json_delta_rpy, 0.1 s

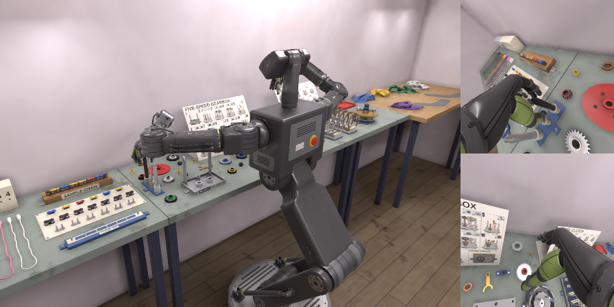R 457 -431 323, 9 15 -98, 86 -51 0, 96, tips 15 -12 123, 21 106 124, 4 106 125, -13 107 122, -28 104 102. L 523 374 123, 0 0 -100, -49 -87 0, 36, tips 15 -22 124, 24 -72 125, 7 -72 125, -10 -40 66, -22 -39 59. Base. Camera -724 980 769, 67 -61 -42, -67 -74 -1

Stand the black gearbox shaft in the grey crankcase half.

{"left": {"grip": 0.27}}
